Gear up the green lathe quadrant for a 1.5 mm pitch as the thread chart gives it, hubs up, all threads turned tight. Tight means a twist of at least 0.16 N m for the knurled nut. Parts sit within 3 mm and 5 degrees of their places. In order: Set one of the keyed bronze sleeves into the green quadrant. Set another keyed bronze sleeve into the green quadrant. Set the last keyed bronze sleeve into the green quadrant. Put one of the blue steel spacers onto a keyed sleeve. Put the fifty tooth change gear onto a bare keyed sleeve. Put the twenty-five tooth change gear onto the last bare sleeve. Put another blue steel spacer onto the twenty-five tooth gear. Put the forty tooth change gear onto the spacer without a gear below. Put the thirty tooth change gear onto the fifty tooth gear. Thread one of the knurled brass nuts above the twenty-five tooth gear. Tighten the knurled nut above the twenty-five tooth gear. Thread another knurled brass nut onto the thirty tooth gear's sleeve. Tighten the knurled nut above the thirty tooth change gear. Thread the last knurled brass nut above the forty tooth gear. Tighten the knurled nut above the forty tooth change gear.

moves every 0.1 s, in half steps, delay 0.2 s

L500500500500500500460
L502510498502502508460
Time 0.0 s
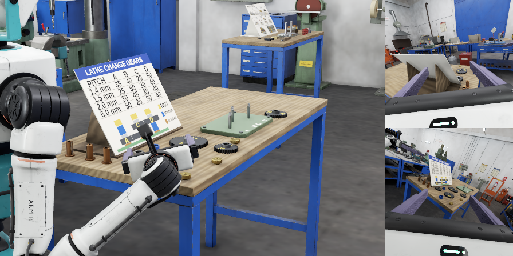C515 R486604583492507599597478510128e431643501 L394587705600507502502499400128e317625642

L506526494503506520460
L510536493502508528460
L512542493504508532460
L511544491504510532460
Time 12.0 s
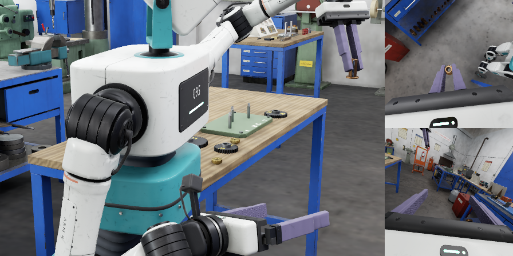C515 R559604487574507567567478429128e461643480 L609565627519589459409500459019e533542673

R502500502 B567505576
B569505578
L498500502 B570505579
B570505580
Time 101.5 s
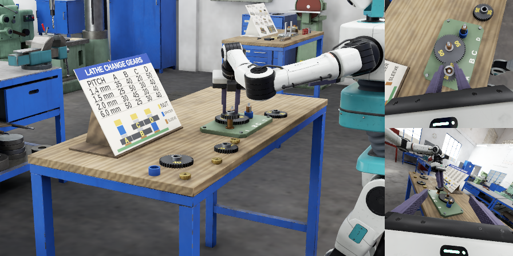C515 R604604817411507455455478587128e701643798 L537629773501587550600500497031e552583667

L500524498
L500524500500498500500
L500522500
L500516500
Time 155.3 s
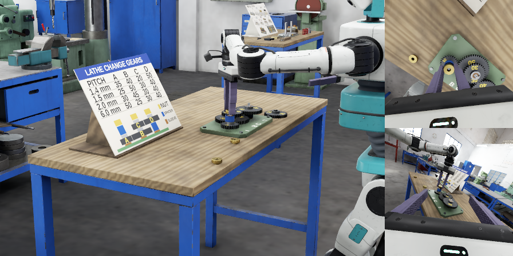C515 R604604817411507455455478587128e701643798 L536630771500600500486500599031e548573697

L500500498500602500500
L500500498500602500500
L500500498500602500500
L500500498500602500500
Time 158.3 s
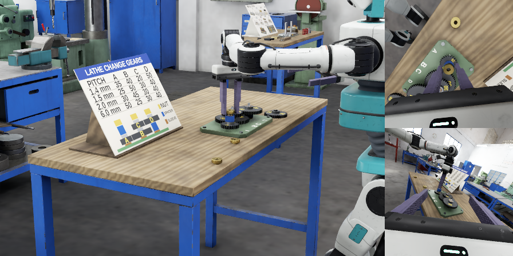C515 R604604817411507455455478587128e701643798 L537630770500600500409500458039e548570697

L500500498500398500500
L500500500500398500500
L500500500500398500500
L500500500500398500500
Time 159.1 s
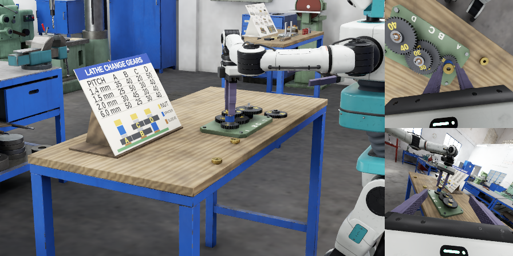C515 R604604817411507455455478587128e701643798 L537630770500600500540500408039e548571697

L500500500500398500500
L500498500500398500500
L500500500500398500500
L500500500500398500500
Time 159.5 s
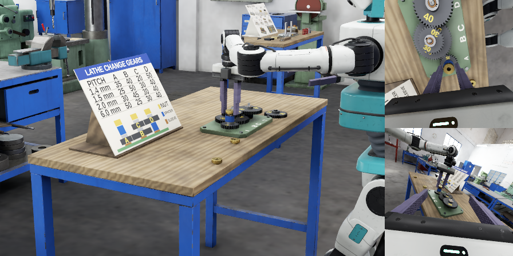C515 R604604817411507455455478587128e701643798 L537630770500600500593500462039e548572697

L500500500500398500500
L500500500500398500500
L500500500500398500500
L500500500500398500500
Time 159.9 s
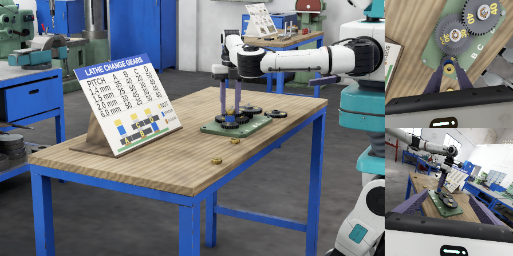C515 R604604817411507455455478587128e701643798 L537630770500600500593500538039e548573697

L500500500500398500500
L500500500500396502500e500498500
L500500500500396502500
L500500500500398500500
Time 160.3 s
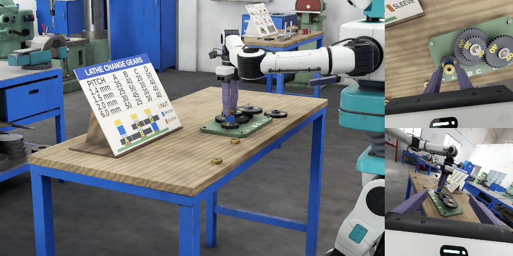C515 R604604817411507455455478587128e701643798 L537630770500600500539500592039e548573697

L500500500500398498500
L500500500500398500500
L500500500498404500481
L500500500500440500500
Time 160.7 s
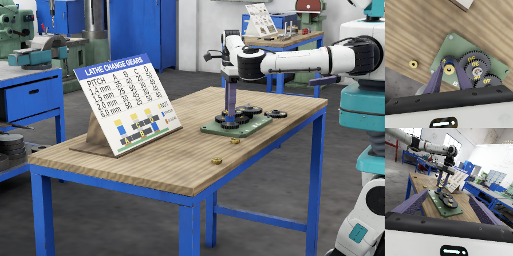C515 R604604817411507455455478587128e701643797 L536630770500600500463500593039e548574697

L500500500500476500500
hold
hold
hold
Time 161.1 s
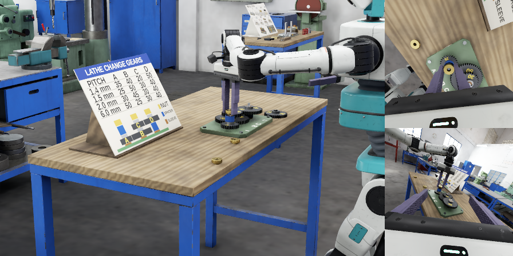C515 R604604817411507455455478587128e701643797 L537630770500600500431500572031e548575697

hold
L500500500500544500500
L500500500500588500500
L500500500500602500500
L500500500500602500500
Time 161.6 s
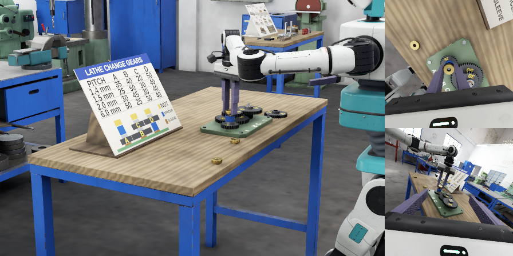C515 R604604817411507455455478587128e701643797 L537630770500600500449500586031e548574697

L500500500500602500500
L500500498500602500500
L500500498500602500500
L500500498500602500500
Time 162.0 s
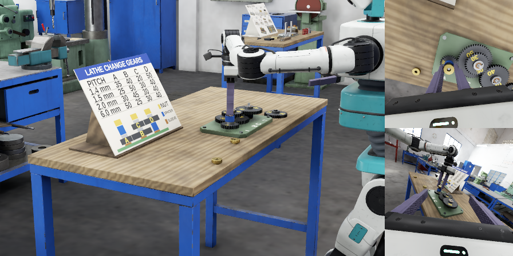C515 R604604817411507455455478587128e701643797 L536630771500600500524500597031e548573697

L500500498500602500500
L500500498500602500500
L500500498500602500500
L500500498500604500500
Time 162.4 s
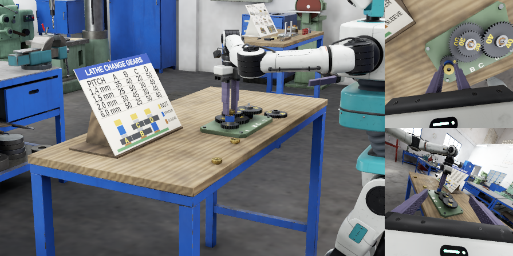C515 R604604817411507455455478587128e701643797 L537630771500600500585500552031e548572697

L498500496500604500500
L498500496500602500500
L498500496500602500500
L498500498500602500500
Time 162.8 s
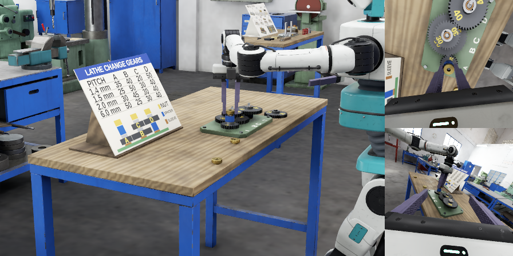C515 R604604817411507455455478587128e701643797 L537630771500600500597500477031e548572697

L498500498500602502500
L498500498500602502500
L496500498500602500500
L496500498500602500500
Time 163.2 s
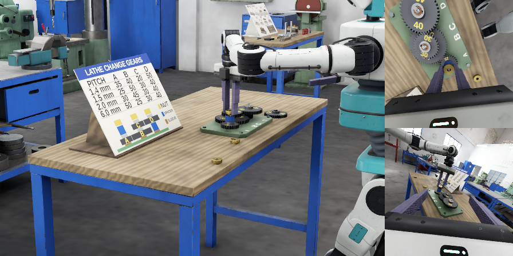C515 R604604817411507455455478587128e701643797 L537631771500600500553500415031e548571697

L496500498500602502500
L496500498500602502500
L496500500500602502500
L496500500500602500500
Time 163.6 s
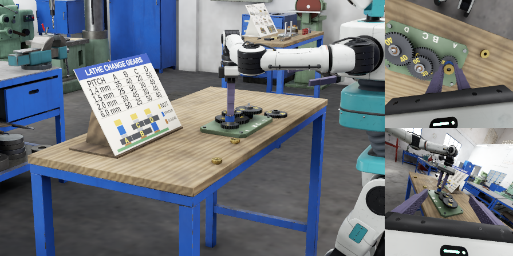C515 R604604817411507455455478587128e701643797 L537631771500600500478500402031e548570697

L496500500500602500500
L496500500502596502510
L498500500502562500508
L498500500500524500500
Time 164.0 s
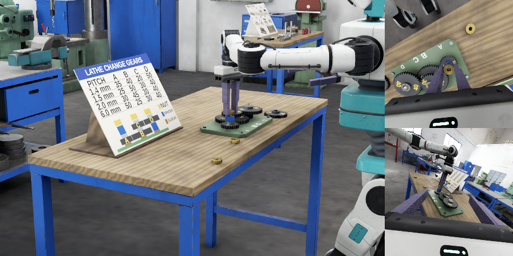C515 R604604817411507455455478587128e701643797 L537631770500600500417500445031e548570696

hold
hold
hold
hold
